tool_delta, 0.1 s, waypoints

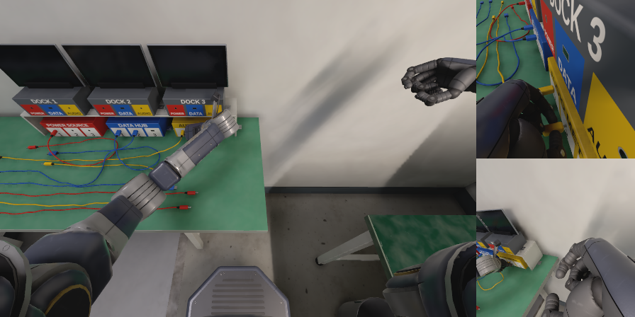R 383 268 373, -81 56 -16, -20 0 98, 11, tips 17 29 107, 18 66 108, 6 43 74, -10 40 66, -22 39 60. L -158 580 542, -2 85 53, 100 -1 4, 1, tips 16 -35 106, 18 -58 108, 7 -43 69, -10 -41 61, -22 -40 55. Base. Head 0 54. Camera 1410, 0 81 59, 100 0 0

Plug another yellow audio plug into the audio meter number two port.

R501500500500500499501t500500500i500499500m500500500r500500500l500500500 L498500499500499501504t502503501i500497500m499499504r500500502l500501501 B500500500 E499499
